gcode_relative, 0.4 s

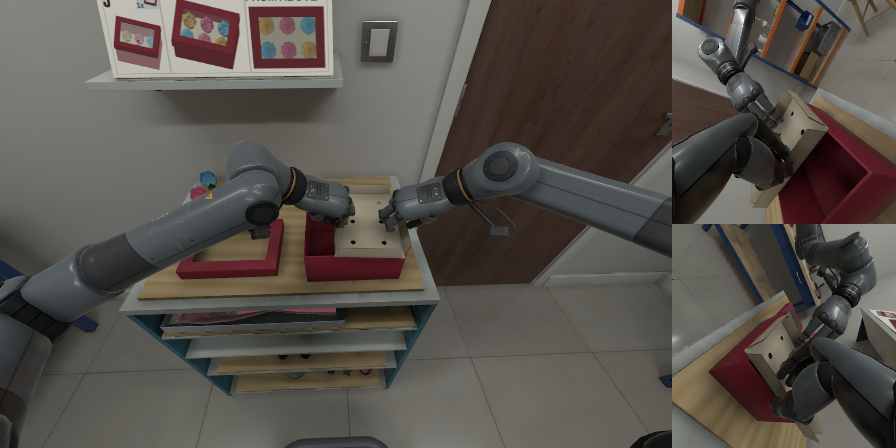R 520 -158 129, 42 6 -91, -2 100 5, 26, tips 17 25 124, 25 68 125, 6 68 125, -13 40 66. L 528 -15 135, 42 -14 -89, 8 99 -11, 0, tips 16 -40 123, 24 -52 125, 6 -53 123, -13 -40 64. Base. Head -2 45. Camera 132 -3 523, 71 -2 -71, -3 -100 0

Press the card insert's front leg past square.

T1 G91 G1 X-2.5 Y8.9 Z11.7 A9.5 B0.7 C-5.2 S26.2
T2 G91 G1 X0.5 Y-0.3 Z-0.6 A2.0 B0.1 C0.3 S0.0
T2 M100 (index) 0.0 1.0 -0.1
T2 M100 (ring) -0.1 0.0 -2.8
